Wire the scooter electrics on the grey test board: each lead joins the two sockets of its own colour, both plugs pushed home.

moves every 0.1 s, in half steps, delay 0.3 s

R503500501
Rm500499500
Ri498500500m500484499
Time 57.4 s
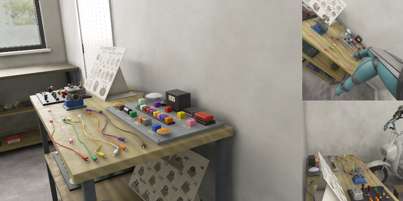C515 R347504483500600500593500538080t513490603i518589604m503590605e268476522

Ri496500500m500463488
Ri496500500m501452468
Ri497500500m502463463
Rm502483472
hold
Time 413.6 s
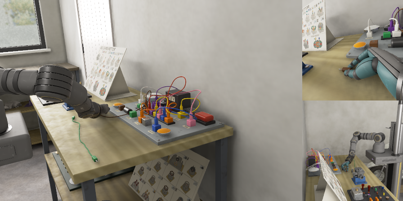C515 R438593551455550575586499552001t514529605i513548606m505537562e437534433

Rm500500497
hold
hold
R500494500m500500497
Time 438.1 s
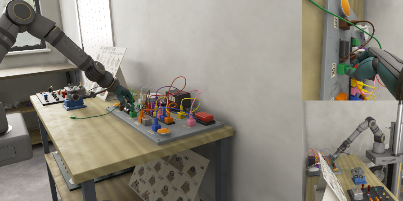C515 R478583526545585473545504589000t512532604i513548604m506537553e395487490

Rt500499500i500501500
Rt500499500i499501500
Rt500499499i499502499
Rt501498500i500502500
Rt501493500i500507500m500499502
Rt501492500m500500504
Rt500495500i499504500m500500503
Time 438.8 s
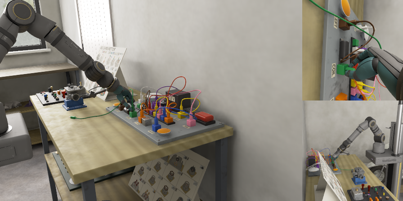C515 R478583526545585473545504589002t512529604i513551605m506537553e395487490

Rm500499506
Rm500500505
Rm500500502
R499498498m500500502
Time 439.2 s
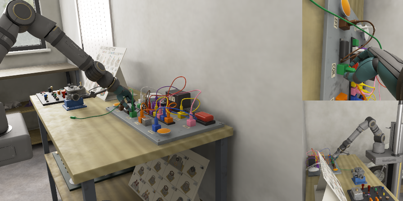C515 R478583526545585473545504589012t513522604i513557605m506537556e395487490

R497492499m500500502
R491482499501500502500
R480466496504500505500
R470458492508502512500
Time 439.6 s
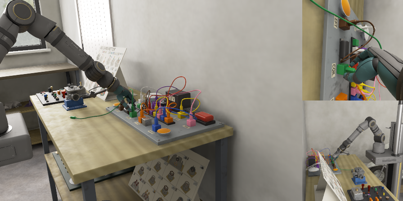C515 R478583526545585473545504589012t512522604i512557605m506536560e395487490

R464456487514502523500
R461460484519504529500
R459460480520504533500
R453464480521502535500e532478385
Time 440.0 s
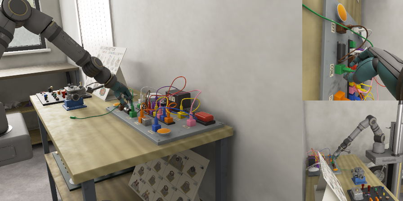C515 R473577525541588476545503589012t512522604i512557605m506536562e396480480

R448470480523502536500
R445476481524502538500
R443480484525504540500
R440486487525504540500
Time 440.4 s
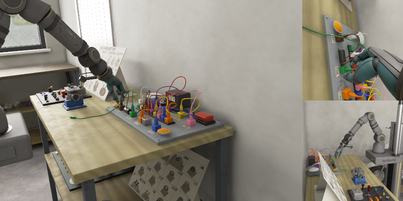C515 R465570522521597486547502588012t512522604i512557605m506536562e402475458

R439490489526504539500
R438496492526502539500
R437500496526502539500
R437504501525504540500
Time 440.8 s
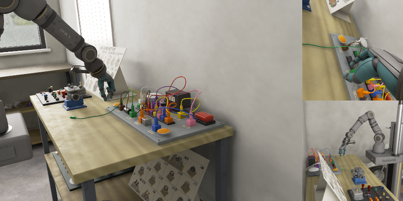C515 R453567519496600501548501587012t512522604i512557605m506536562e404475443

R439508507525504540500
R441514512524504538500
R445520517524504538500
R448526520524504538500
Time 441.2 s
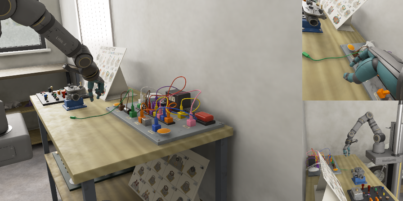C515 R440567519472594517550499586012t512522604i512557605m506536562e410481431

R452534527524504538500
R458540532524502538500
R468546535524502538500
R476548536524504538500
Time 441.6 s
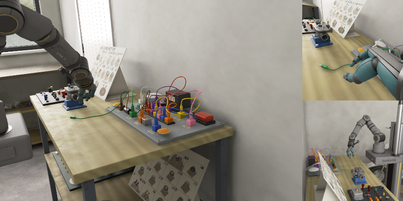C515 R429571523450581532553499585012t512522604i512557605m506536562e419494422

R486550532520504533500
R492548526516504528500
R495538517510502518500
R499526509
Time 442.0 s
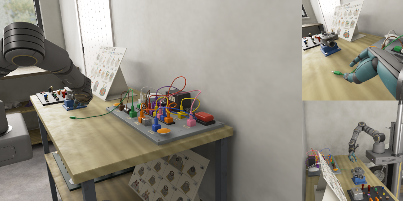C515 R422579530433560544555500584012t512522604i512557605m506536562e430516420

R501514502
hold
hold
hold
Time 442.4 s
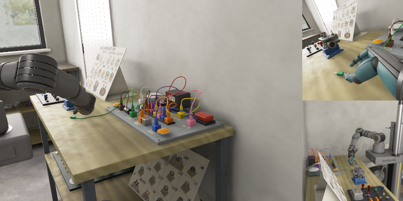C515 R421585533428550548556500583012t512522604i512557605m506536562e432526420

R494502506500498500500
R484508516502496499500
R472516529502494499500
R464524536500492500500
R468528530500492500500
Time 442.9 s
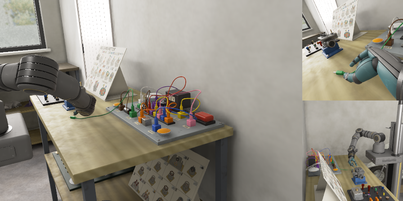C515 R420586534428550548555500583012t512522604i512557605m506536562e433527421

R479530520500492500500
R493522509
R497512503
R500504500
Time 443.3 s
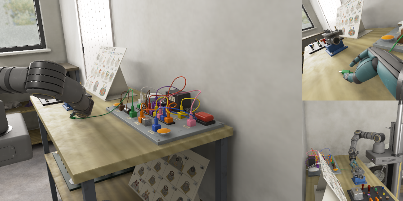C515 R414590539426550544551500586012t512522604i512557605m506536562e435532427

hold
Rt500505499i501495499m500500499
Rt500510498i501490498m500500497
Rt501512497i502488497
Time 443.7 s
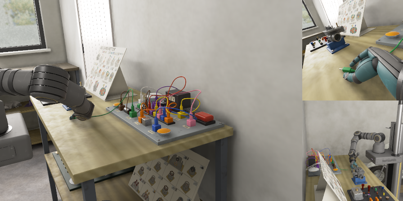C515 R414592540425550543550499587012t513522604i513557605m506536562e435533428

Rt500510497m500500497
Rt500506499i501495499m500500497
Rt499501500i500499500
Rt499499501i499500501m500500497
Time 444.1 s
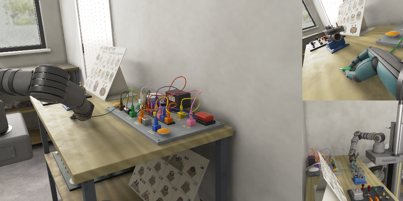C515 R413593540425550543550500587000t514530602i514549603m506536559e435534428

Rt499500500i500499500
R500496500t499501500i500498500
R500492500t500503499i501496499m500501499
R503476501497502499500t500502500i500498500
R505454502494502494500t500503499i500497499
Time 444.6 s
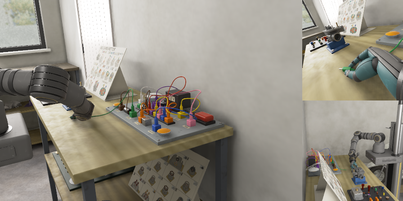C515 R413593540425550543550500587001t514529603i514550604m506536556e435533428

R508432506488504485500t500503500
R512416509481504477500
R517408513475506471500t501504499i501496499
R522404516472506467500t501506499i501495499m500500499
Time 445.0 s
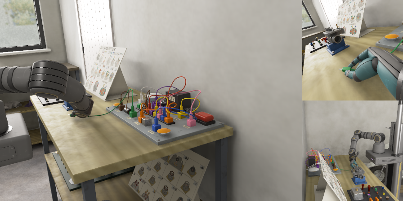C515 R414587540427553543550501586001t513529603i513549604m506537555e435524429

R527406518472508467500t501507498i501494498
R534408518471508466500t500503499i500497499
R543412519471508466500t500503499i500496499
R550414521471506466500
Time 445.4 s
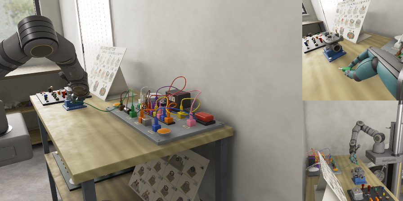C515 R418571542440572535554504584001t514530604i514549605m506537554e423491439

R557418523474506467500t500504499m500500501
R563420523473506465500
R573428521473508465500t501505499i501495499
R581436520471508466500t501506498i501494498m499500500
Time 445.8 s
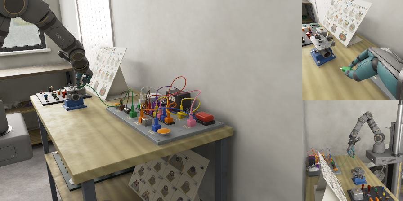C515 R426555546459589522559507580001t514530604i513549605m506537554e400473453

R588450520471508466500t500508498i501492498m499500499
R595462522471508466500t500509497i501491496
R600478520471508466500t501510497i502490496
R606496518471508466500t501511496i502489495m500501499
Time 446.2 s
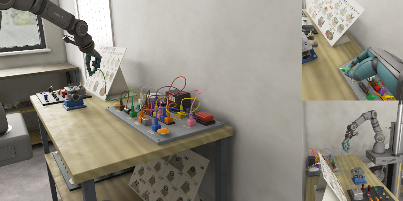C515 R441542550481598507564507576000t514530604i513549605m505537555e396473462

R606520514471508466500i502489496
R606542512471506466500t501512496
R597564506473506465500
R588586503473506465500
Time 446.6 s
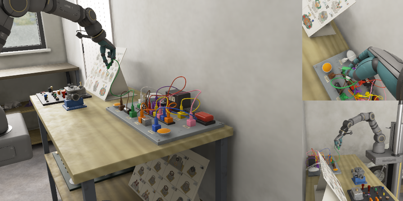C515 R460538553503599489570506571000t514530604i514548604m505538553e403480473

R570604499474506469500
R552618497475506471500
R534614494481504477500
R520598495489502487500
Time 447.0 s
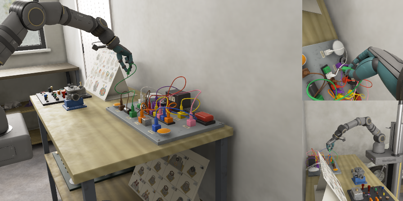C515 R479550554523593471574502567000t514531604i514549605m505538553e408492486

R509572495494500496500
R503546497t501507498i501492498
R501524497t500503499i500496499
R501512497m500499501
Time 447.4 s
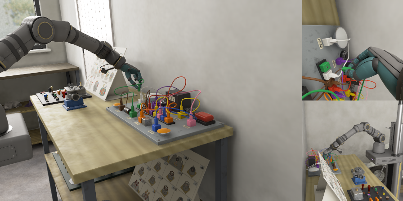C515 R485569553534585460576500564000t514531604i514549605m505538553e408501493

hold
hold
hold
R496502499499500496500
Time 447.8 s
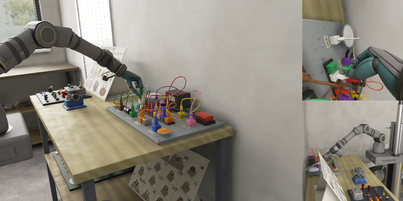C515 R486574553534585460576500565001t514530604i513549605m505538553e409503494

R494506500498500494500
R492510503497500492500e494504506
R496512499497500492500
R500512500
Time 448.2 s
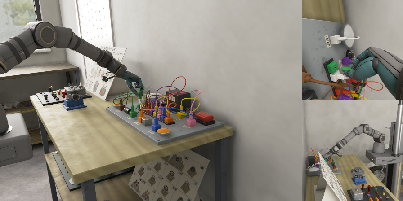C515 R485574553536584459576499565001t514530604i513549605m505537554e408503495

R504510499
R506506498
R505504496
R501504497
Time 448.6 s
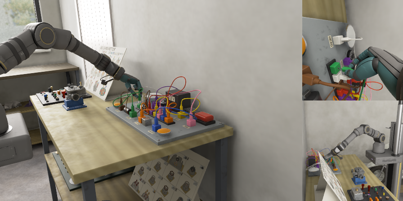C515 R485577554539582458576497565001t514530604i513549605m505537554e407504496

R499508498
hold
hold
Rt501506499i501493498
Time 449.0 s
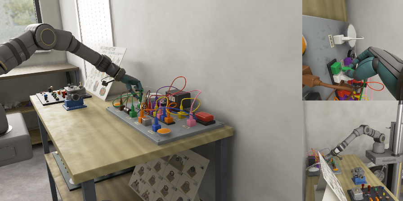C515 R485578553539582458576497565001t514530604i513549605m505537554e408505496

Rt501508498i501492497
Rt501509498i501490497m500500499
R501506497t502516494i503484493m501500500
R499512496t503525488i505476487
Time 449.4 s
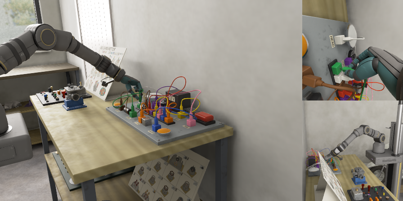C515 R485578554539582458576497565000t513530604i513549605m505537554e408505496

R499516496t504528486i506473485
R498518494m500501499
R498518494
R501520496498500501500
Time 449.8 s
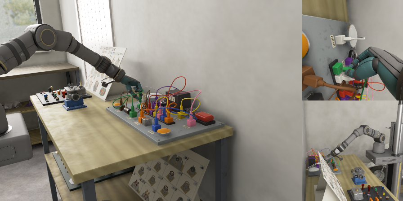C515 R485579553539582458576497565000t513532604i513548605m506537554e407505496

R501522496t505527486
R500524494
R500522494
R499522492
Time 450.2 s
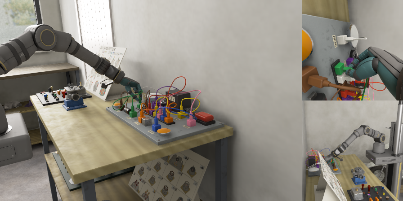C515 R484581553539582458576497565000t512532604i513548605m506538553e407506497

R499524492
R499524492t506526487
R500520494
R504516499
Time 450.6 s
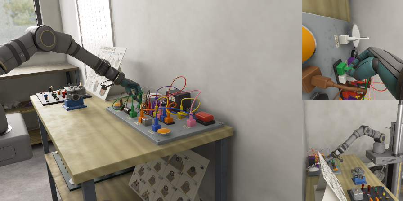C515 R484582553540582458576496565000t510533603i513549605m506538553e407506497

R504510501
R504504499
R504502499
R504502499
